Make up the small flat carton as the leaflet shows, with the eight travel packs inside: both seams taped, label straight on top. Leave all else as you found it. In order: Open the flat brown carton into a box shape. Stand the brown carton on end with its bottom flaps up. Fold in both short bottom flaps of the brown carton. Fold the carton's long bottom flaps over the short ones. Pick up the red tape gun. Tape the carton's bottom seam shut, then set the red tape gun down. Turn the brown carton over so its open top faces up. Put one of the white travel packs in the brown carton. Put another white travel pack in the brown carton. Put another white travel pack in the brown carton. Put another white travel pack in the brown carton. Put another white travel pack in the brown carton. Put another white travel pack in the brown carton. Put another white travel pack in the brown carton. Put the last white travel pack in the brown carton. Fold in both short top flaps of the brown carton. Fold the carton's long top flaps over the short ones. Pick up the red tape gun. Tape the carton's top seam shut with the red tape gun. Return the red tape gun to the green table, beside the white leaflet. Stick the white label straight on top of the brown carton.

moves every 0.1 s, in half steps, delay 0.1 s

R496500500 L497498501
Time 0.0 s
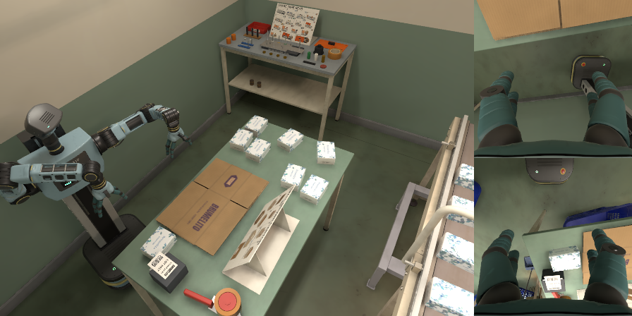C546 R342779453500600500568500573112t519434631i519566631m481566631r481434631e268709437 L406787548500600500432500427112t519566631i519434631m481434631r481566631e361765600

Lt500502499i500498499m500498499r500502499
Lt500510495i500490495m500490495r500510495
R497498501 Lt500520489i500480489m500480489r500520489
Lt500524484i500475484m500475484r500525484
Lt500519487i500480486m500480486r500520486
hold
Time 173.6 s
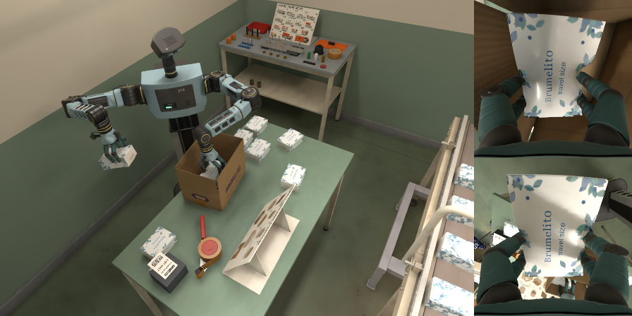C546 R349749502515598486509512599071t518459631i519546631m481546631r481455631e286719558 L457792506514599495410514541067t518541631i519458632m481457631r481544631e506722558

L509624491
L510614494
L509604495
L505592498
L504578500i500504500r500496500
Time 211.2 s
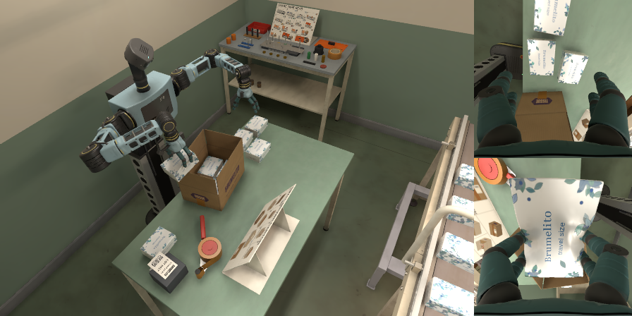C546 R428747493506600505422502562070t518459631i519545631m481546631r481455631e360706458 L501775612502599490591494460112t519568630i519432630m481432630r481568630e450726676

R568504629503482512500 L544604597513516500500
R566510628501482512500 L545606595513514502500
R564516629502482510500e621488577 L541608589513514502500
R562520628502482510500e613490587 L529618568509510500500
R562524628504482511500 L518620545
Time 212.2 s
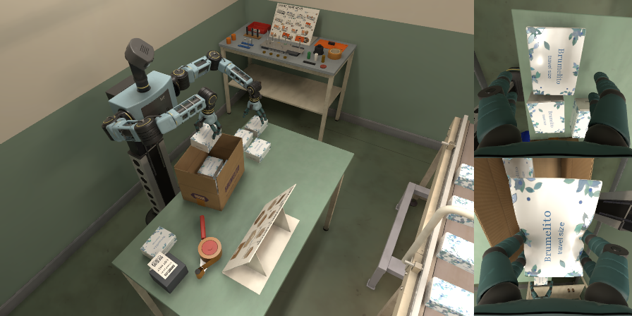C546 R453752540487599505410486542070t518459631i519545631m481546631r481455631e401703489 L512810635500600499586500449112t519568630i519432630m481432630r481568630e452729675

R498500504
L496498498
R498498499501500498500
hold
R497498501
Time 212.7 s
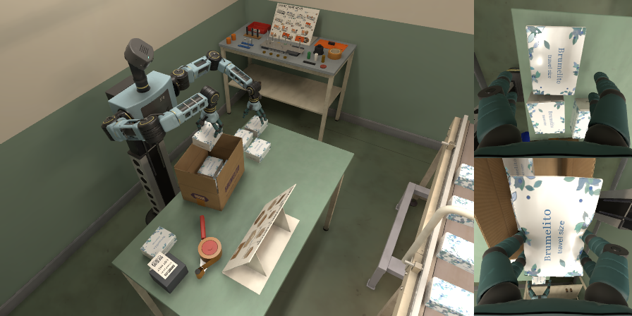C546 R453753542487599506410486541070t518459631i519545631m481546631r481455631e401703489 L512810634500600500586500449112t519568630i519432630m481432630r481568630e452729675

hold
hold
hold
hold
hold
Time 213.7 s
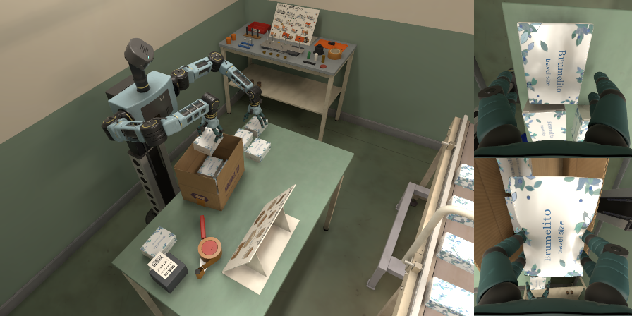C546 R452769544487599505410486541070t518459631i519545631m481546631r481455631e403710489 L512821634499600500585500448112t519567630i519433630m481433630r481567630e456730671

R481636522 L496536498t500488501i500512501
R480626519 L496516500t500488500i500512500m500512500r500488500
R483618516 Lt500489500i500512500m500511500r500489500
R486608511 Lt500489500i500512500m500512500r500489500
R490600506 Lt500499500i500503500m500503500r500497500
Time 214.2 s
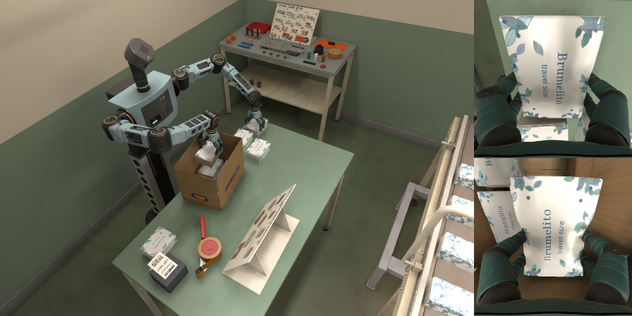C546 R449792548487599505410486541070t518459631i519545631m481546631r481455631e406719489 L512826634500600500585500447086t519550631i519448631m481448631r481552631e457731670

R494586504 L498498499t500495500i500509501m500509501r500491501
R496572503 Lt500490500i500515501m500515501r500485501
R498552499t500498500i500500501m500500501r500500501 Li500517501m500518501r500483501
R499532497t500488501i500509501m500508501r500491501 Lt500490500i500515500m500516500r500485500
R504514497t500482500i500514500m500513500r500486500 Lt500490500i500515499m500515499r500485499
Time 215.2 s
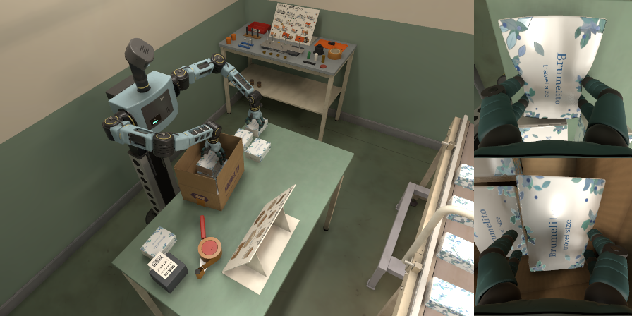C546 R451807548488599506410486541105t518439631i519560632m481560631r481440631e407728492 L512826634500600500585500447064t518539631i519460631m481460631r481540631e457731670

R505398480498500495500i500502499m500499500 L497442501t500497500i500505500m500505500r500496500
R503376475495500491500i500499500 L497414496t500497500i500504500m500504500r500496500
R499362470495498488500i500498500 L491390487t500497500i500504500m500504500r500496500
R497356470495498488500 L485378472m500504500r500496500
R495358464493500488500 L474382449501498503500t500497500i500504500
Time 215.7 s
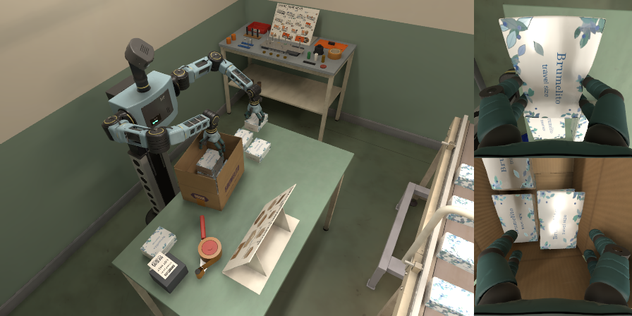C546 R452785544493600504409492541106t518439631i519561631m481560631r481440631e404718488 L512812633501600500585499447068t518541631i519457631m481457631r481543631e453729673

R493364459495500488500t500495500i500505500m500506500r500495500 L462390423r500496500
R482382440495502491500t500492499i500508499m500508499r500492499e453438464 L455398405502496505500m500505500
R471404419496502494500 L450402393502496505500t500497500
R457426397497504496500 L447404390502496505500m500504500
R447444381498504499500i500501500e449484453 L445404389502496505500r500496500e545478458
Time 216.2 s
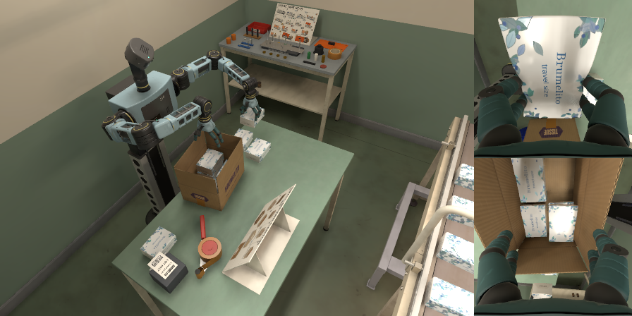C546 R450762533500600500409500542112t518432630i519568630m481567631r481432630e396705480 L505791617499600501586501449069t518542631i519456631m481457631r481544631e453727673

R441454371499506502500e407492426 L445406389502496505500e551472451
R438458367 L446406391
R436462366502506501500 L446406391502496505500
R435470368 L446406391502496505500
R432488371499504502500 L447406390502496505500
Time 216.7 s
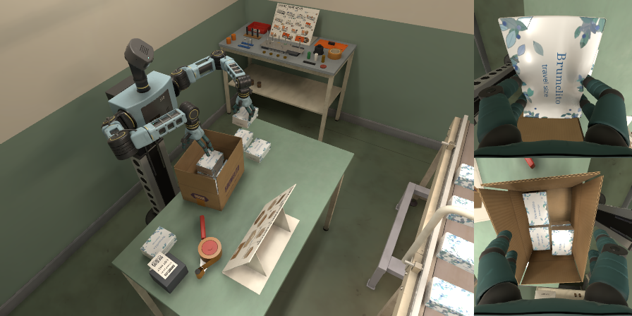C546 R439752508501600501411500545112t518431630i519568630m481567630r481432630e378702466 L495773596496600502587504451070t518542631i519456631m481456631r481544631e462723664

R427508375 L445406389
R424530378 L445406389502496505500
R419546383499502502500 L445406389e536446400
R418558384 L446412387502496505500e529442390
R419564389 L447422385
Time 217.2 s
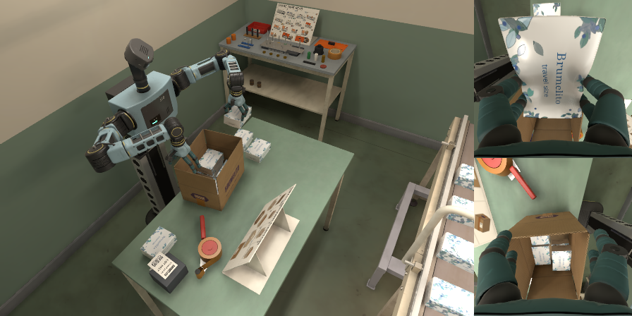C546 R424757482501600501411500546112t518431630i519568630m481567630r481432630e352710455 L485753571493600503588508454070t518542631i519456631m481456631r481544631e472712643

R423572393 L446444378501498503500
R427580395499502502500 L447464372501498503500
R430586397497504501500 L439484370501496503500
R432590398 L430498374
R433590400497504501500 L415508383499496502500
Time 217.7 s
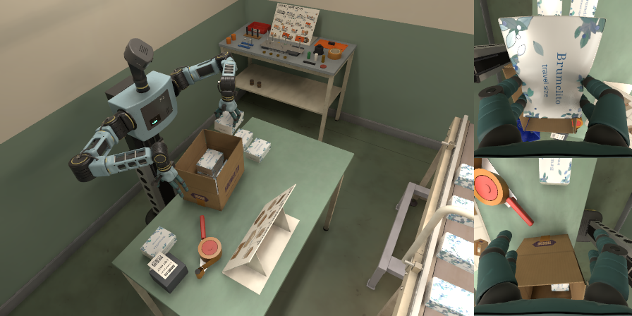C546 R410772461501600501412500548112t518431630i519568630m481567630r481432630e334720454 L474746546491599505589510456070t518542631i519456631m481456631r481544631e474705619

R432592402497504501500 L402514390
R432590402497504501500 L395518395498498504500
R434592403497504501500 L393520396498496504500
R436592404497504501500 L392522398500496504500e459496389
R441596411498504499500 L392522398
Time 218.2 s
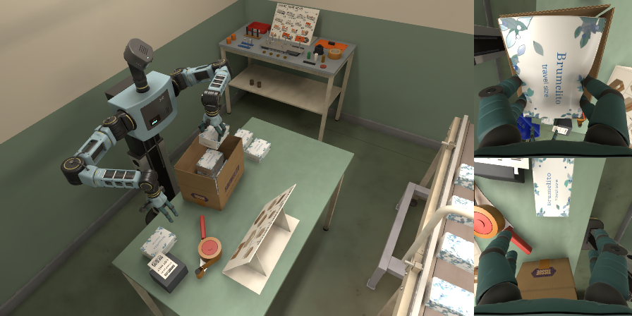C546 R398791441500600501413500550112t518431630i519568630m481567630r481432630e323726456 L454749525489599506590512458070t518542631i519456631m481456631r481544631e469704597

R453610432 L394522399
R467616457 L398520403498498504500
R483590480 L424516432
R492552494
L484504488497498501500
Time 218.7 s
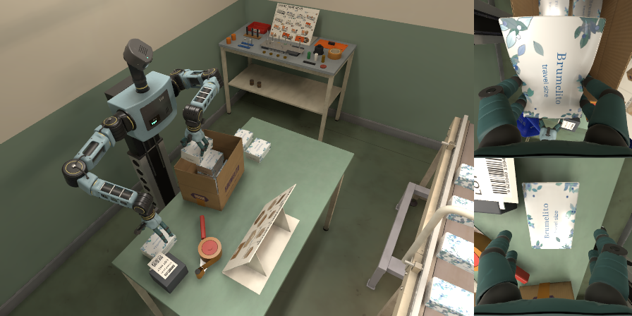C546 R392809432500600501414500551112t518431630i519568630m481568630r481432630e324729456 L437753507488599507590514459070t518542631i519456631m481456631r481544631e459704580

hold
R500500504
hold
R500506500 L497506501
R502532501e521500493 L495544502
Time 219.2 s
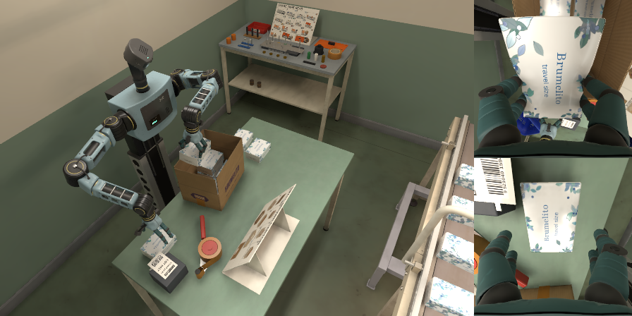C546 R392810432500600500414500551112t518431630i519568630m481568630r481432630e323729456 L436753507487599506590514459070t518542631i519456631m481456631r481544631e459704579

R504560502e532502489 L490588502
R505578503 L488624501
R505580503t500506501i500493501m500494501r500507501 L487640500
R502560501t500512501i500487501m500488501r500513501 L483646498
R501536503t500511501m500488501r500511501 L481648497
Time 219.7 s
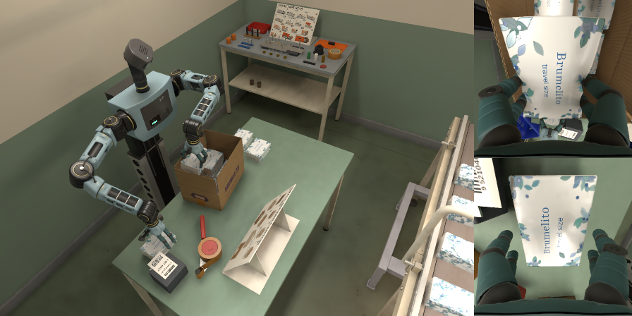C546 R393823432500600501414500551112t518435630i519565631m481565631r481435631e329730455 L434772506487599506590514460070t518542631i519456631m481456631r481544631e460711578

Rt500513500i500488500m500488500r500512500 L480646499
R498504504t500512500i500489500m500489500r500512500 L482640500
Rt500512500i500488500m500489500r500511500 L484632501
Rt500506500i500495500m500490500r500505500 L484622501
Rt500506500i500495500m500495500r500505500 L486612502
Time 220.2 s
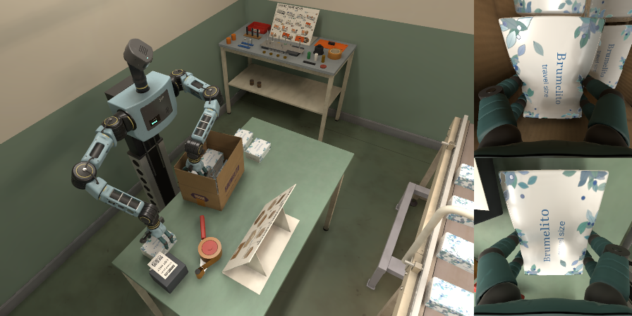C546 R393826432500600500414500551082t518452631i519550631m481550631r481450631e331731454 L431803505487599506590515460070t518542631i519456631m481456631r481544631e458728573

Ri500494500m500495500r500505500 L488602503
Rm500499500 L492590503
Rm500499500r500506500 L496576505t500497500i500504500
Ri500496501m500496501r500504501 L498554504t500502500i500500501m500500501r500500501
Rt500507501i500490501m500489501r500509501 L501534503t500510501i500493501m500493501r500508501
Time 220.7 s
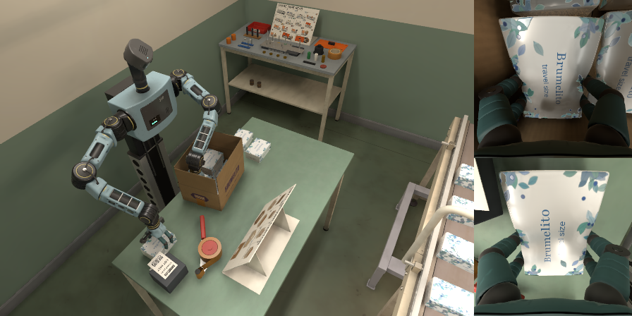C546 R393826432500600500414500551079t518454631i519549631m481552631r481452631e331731454 L429820505487599506590514460072t518543631i519455631m481455631r481545631e455737571

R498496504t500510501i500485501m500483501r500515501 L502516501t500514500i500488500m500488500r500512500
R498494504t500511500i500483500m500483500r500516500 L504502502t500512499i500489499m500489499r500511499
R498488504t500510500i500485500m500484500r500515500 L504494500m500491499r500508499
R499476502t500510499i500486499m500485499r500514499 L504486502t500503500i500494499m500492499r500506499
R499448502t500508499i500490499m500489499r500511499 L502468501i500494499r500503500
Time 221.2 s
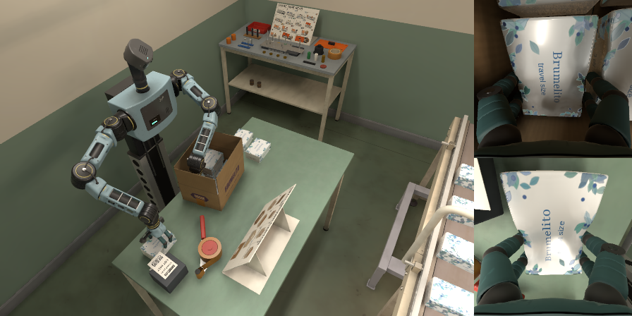C546 R393825431500600500414500551063t518461631i519540631m481542631r481459632e330731455 L430822505487599506590514459097t518558631i519444631m481444632r481557631e455738571

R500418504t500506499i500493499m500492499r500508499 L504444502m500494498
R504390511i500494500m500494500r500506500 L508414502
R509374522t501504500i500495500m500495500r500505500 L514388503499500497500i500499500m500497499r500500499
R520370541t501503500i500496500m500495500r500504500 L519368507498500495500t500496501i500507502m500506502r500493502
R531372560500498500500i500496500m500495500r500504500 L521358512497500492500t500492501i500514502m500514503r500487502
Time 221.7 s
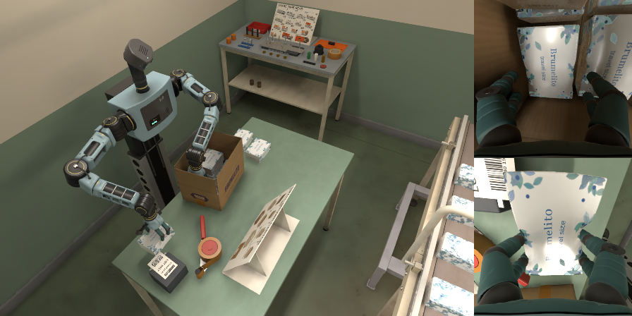C546 R394807433501600500414501551063t518462631i519541631m481543631r481459631e325728456 L432808505488599505591513460101t518558631i519441631m481440630r481558631e457732572

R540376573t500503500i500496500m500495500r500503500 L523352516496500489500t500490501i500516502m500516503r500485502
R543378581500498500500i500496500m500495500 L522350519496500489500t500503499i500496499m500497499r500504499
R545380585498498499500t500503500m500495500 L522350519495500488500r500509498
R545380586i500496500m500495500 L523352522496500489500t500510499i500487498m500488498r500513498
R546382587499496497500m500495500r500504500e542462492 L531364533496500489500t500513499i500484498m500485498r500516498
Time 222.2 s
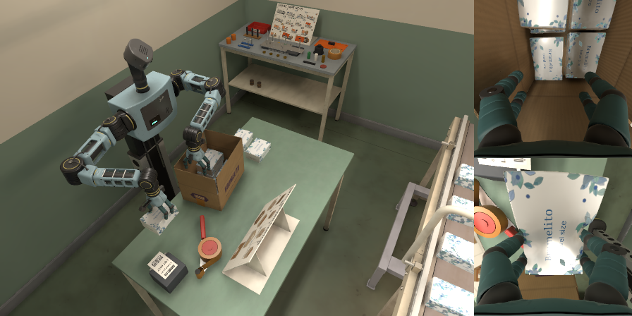C546 R402784447502600499414502550067t519460631i519543631m481544631r481457631e324725456 L436780507495600501591505459094t518556631i519446632m481445632r481554632e462715578

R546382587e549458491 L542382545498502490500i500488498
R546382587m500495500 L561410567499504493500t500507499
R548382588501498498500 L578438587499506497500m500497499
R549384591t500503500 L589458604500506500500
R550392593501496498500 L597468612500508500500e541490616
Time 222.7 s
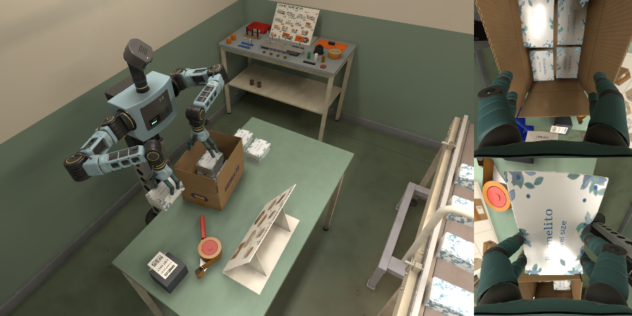C546 R411761463504600498413504549067t519460631i519543631m481545631r481457631e333717455 L447760518500600499590499457112t518568630i519433630m481432630r481568630e466704590

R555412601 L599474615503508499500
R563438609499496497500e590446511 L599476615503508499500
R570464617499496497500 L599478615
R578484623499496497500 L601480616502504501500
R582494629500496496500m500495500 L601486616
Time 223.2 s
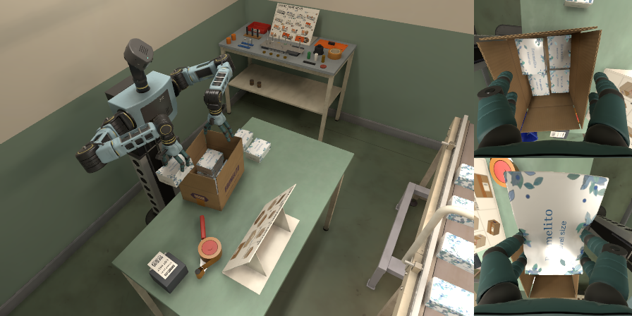C546 R424747485505600497412506547068t519460631i519543631m481545631r481457631e353706456 L468754541500600499588499453112t518568630i519432630m481432630r481569630e474704618

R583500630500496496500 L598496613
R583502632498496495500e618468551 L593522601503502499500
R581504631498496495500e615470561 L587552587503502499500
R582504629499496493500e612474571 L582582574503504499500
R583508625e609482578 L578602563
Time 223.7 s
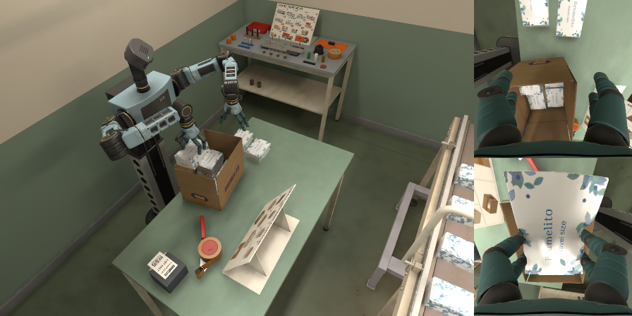C546 R441747509507600495411509544068t519460631i519543631m481545631r481457631e376699466 L487760560500600499587500451112t518568630i519432630m481432630r481569630e474710636

R589514619501496494500 L577614557501504498500
R597520612499494493500 L574618554501504498500
R601526607499494493500 L574622554501506498500e499542524
R599530598497494492500 L572622553e501536512
R572524571499496493500 L570622552501504498500e501536507
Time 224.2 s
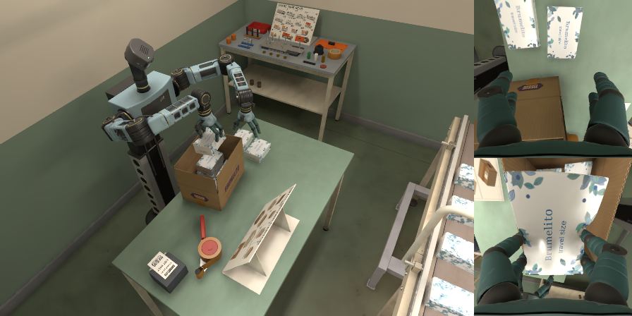C546 R458750529510599494410511542068t519460631i519543631m481545631r481457631e393698481 L501780570499600500586501449112t518568630i519432630m481432630r481569630e474718641

R540514542 L566624548499504497500
L549630537
L529630523
L512598512
L504558506
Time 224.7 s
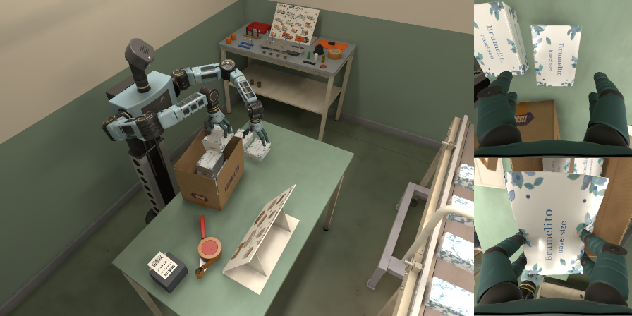C546 R466753536512599494409513540068t519460631i519543631m481545631r481457631e400700490 L511805577499600500585501447112t518568630i519432630m481432630r481569630e475726641

hold
hold
hold
hold
hold
hold
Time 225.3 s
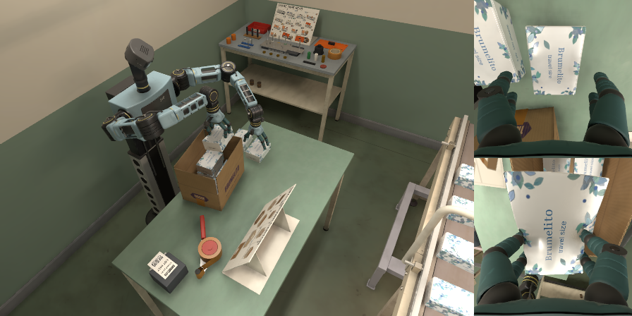C546 R466753536512599494409514540068t519460631i519543631m481545631r481457631e400700490 L512810578500600499585500447112t518568630i519432630m481432630r481569630e475729640

R496498498
R495498496 L496498498
hold
hold
hold
hold
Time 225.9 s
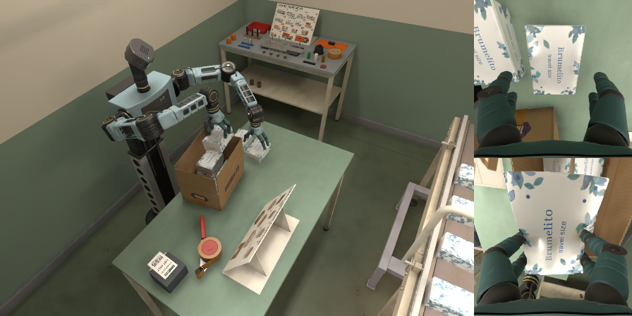C546 R466753536512599494409514540068t519460631i519543631m481545631r481457631e400700490 L512810577500600499585500447112t518568630i519432630m481432630r481569630e475729640

hold
R503544504500496500500 L499530497
R508590506500490500500 L502560496
R514628507500486500500 L503582495
R517642506501484498500 L503582495t500492501i500505501m500505501r500492501
R517644506501486498500 L500562496t500486501i500511501m500511501r500486501
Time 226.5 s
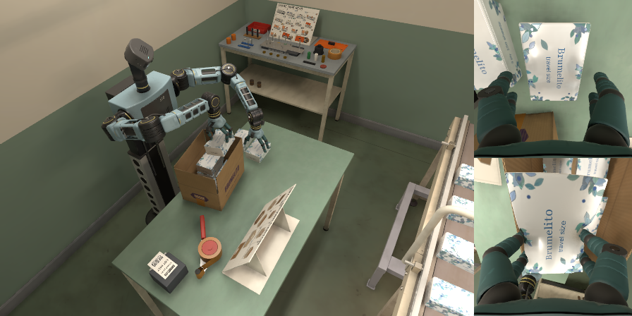C546 R467763537512599495408513537068t519460631i519544631m481545631r481457631e402705490 L512817577500600500585500447112t518568630i519432630m481432630r481569630e476732637

R514640507501488498500 L498538499i500512501m500511501
R513630506 Lt500489499i500513500m500513500r500489499
R512620503 Lt500489500i500512500m500512500r500490500
R508610502 Lt500489500i500512500m500512500r500489500
R507600499 Lt500495500i500505500m500505500r500495500
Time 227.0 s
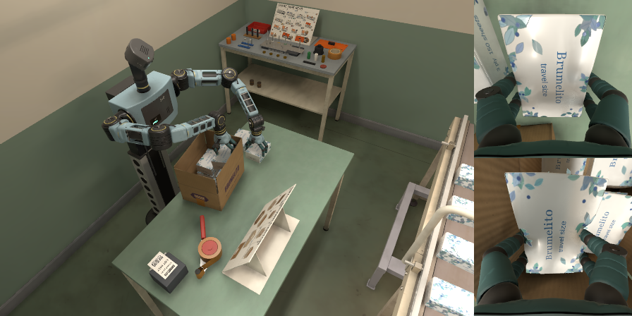C546 R471793538512599496406513530068t519460631i519544631m481545631r481457631e407721493 L513826577500600500585500447085t518550631i519448631m481448631r481552631e476735635

R503588499 Lt500495500i500506500m500506500r500495500
R499572497i500496500r500504500 L496498498i500506500m500506500r500495500
R496548500t500498500i500500501m500499500r500499500
R495528502t500489501i500508501m500507501r500492501 Li500507500m500507500r500494500
Rt500484500i500512500m500511500r500487500 Lt500499500i500502500m500502500r500499500
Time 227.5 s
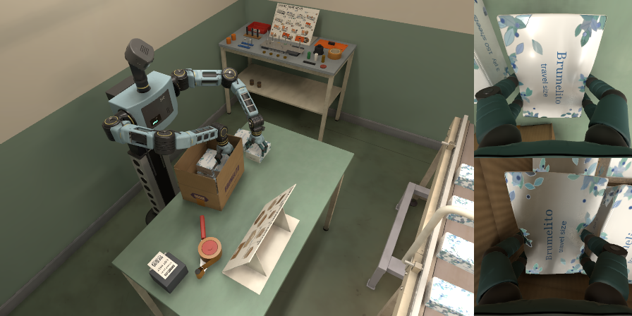C546 R472808538513599496406513530072t519457631i519546631m481546631r481455631e409728495 L513826577500600500585500447079t518547631i519451630m481450630r481549631e476735634

R494502499t500486499i500511499m500510500r500488499 Lt500495500i500508501m500508501r500493501
R494492499i500508499m500508500r500491499 Lt500491500i500513501m500514501r500487501
R494480499i500504500 L498496499t500488500i500518501m500518501r500483501
R493460501t500494499i500501500m500505499r500499500 L498492499i500517500m500517500r500484500
R490438502t500494499r500501500 L498482499t500490500i500516499m500516499r500484499
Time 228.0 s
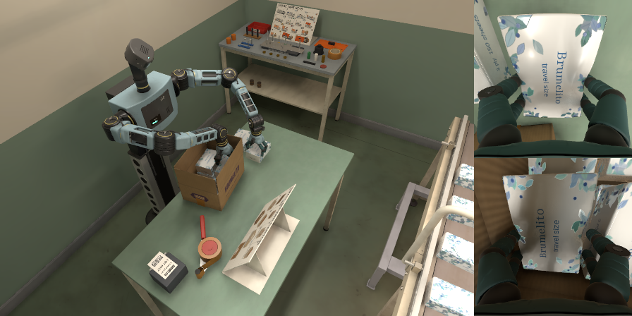C546 R471808538513599496406514530097t519445632i519558631m481558632r481441631e408727494 L513826577500600499585500447068t518542631i519457631m481456631r481543632e476735634

R484408501499500502500t500494499 L496460500t500492500i500511499m500512499r500489499
R477382498502504505500 L496436500t500494499i500508499m500508499r500492499
R471362490502508510500t500496499m500499500e481430480 L496404498t500495500i500506500m500506500r500494500
R465354485505510513500t500500499e480430481 L495380496t500496500i500505500m500505500r500495500
R464352478506512516500t500503500m500498500 L491364487t500497500i500504500m500504500r500496500
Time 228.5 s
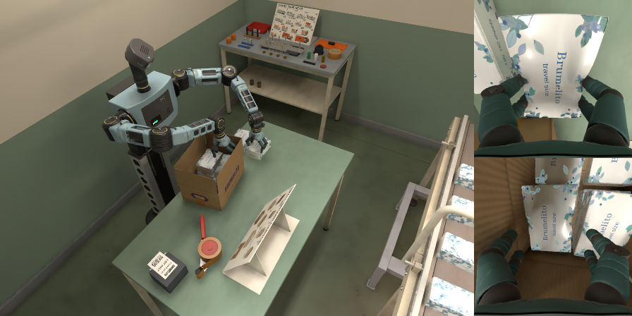C546 R469788538511599497406511533103t519439631i519557631m481560631r481442631e405715490 L513815576500600499585499447064t518540631i519460631m481459631r481541631e475730638

R462358473507514517500m500498500 L486358478502498501500i500504500r500496500
R454376457506516514500t500502501 L482356469i500504500m500504500r500496500e501450494
R442398441505516509500 L480356464t500497500i500504500r500496500e503444481
R428428416504518502500 L477356460503498504500r500496500
R415450396504520497500 L475356459i500504500m500505500
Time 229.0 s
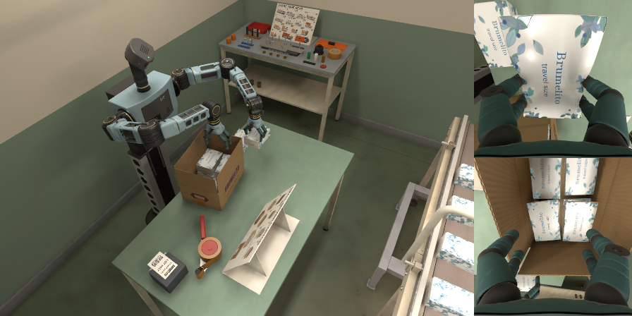C546 R462765532503600500409503541099t519442631i519557631m481558631r481442631e399706484 L511791572500600499585499448067t518541631i519457631m481457631r481543631e475722640

R408466384503520495500 L475356459r500496500
R403474379504520493500 L476356457m500504500
R403476379504520493500 L476360457r500496500
R403478379504520493500 L473364456502498501500
R405478380503522495500 L460384449503498504500
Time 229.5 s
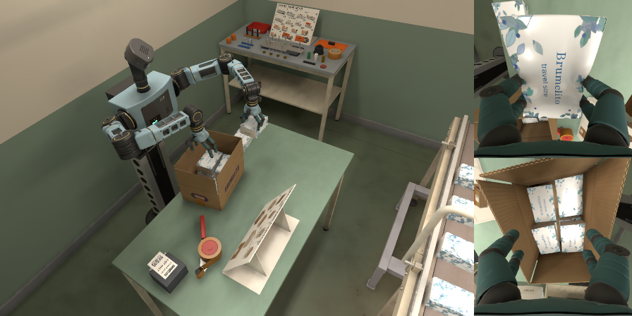C546 R443757508509600502416506554099t519442631i519557631m481557631r481442631e372704462 L507760563499600500586501449068t518541631i519457631m481456631r481543631e475710632

R403478379501522494500e359522451 L443408439503496504500r500496500
R403478379501522494500e357524464 L423440425504496506500
R403480379502520492500e358528477 L406464414504494506500
R403480379502520492500 L396480407504494506500
R404480382504520493500 L391488404502494505500
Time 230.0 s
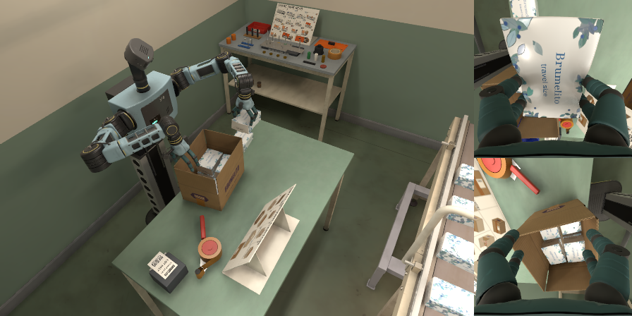C546 R426753484515599502425510566099t519442631i519557631m481557631r481442631e344710455 L494746550496600502587505451068t518541631i519457631m481456631r481543631e474704619

R404478382504522493500 L389490403502494505500e482478413
R409480386501520494500 L388492405502494505500
R433486418500514496500 L387496407502494505500
R460492454 L386502411501494507500
L385512417501494507500
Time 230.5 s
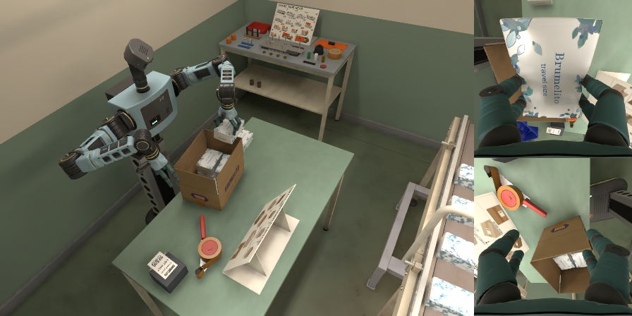C546 R410749463521598502434513574099t519442631i519557631m481557631r481442631e325718457 L472744530493600504589508455068t518541631i519457631m481456631r481543631e470700602

L384522423501494507500
L381528429
L376532430500496504500
R496498503 L373534431500496504500
L380532435500496504500
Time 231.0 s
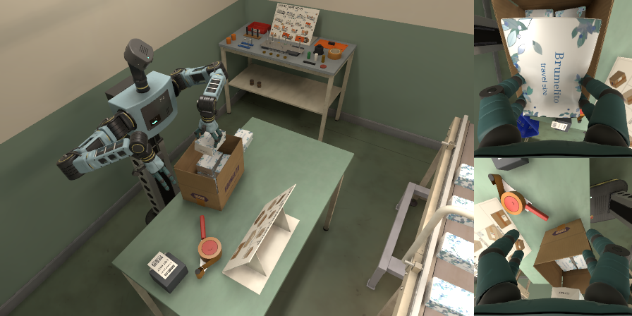C546 R409749461520598501435513575099t519442631i519557631m481557631r481442631e324718457 L449749515489599506590512458068t518541631i519457631m481456631r481543631e463701586

L413524455
L451514476
hold
hold
L498498504
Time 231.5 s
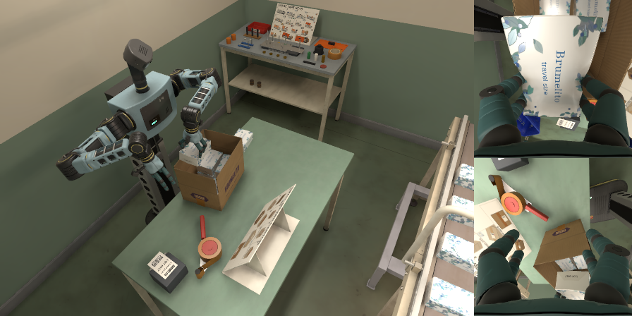C546 R408749461520598501435513575099t519442631i519557631m481557631r481442631e324718457 L436753507488599506591513460068t518541631i519457631m481456631r481543631e458703579

hold
hold
hold
R499498506 L500498504
R501498507 L501498507
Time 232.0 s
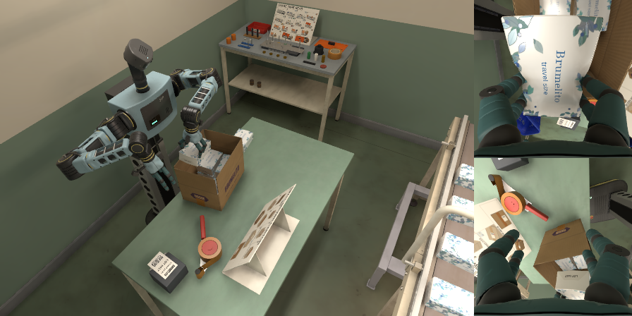C546 R408749461520598501435513575099t519442631i519557631m481557631r481442631e324718457 L436753507488599506591514460068t518541631i519457631m481456631r481543631e458703579

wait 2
R500498504
hold
L500500504
hold
L496522503500502500500
